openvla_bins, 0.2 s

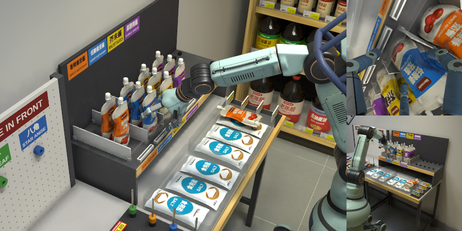R -55 1 1600, -57 45 69, -68 -73 -9, 100, tips 0 -58 147, 50 29 147, -50 29 147. Base. Camera 1214, 4 -80 -60

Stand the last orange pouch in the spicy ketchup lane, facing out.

135 129 123 121 134 120 181 128 128 128 128 128 128 128 128 128 128 128 128
